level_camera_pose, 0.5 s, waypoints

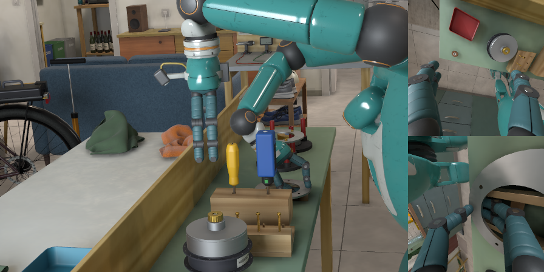R 221 609 1666, 63 77 -12, -76 64 14, 12, tips 0 -14 145, 12 16 147, -12 16 147. L -13 306 1098, 1 100 0, 7 0 100, 126, tips 0 75 145, 12 -74 147, -12 -74 147. Base. Camera 637, -2 26 96, 100 7 0
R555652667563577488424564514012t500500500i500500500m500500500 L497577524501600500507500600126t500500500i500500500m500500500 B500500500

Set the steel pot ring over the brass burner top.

R555648667563577488424564514000t500509497i500491497m500490497
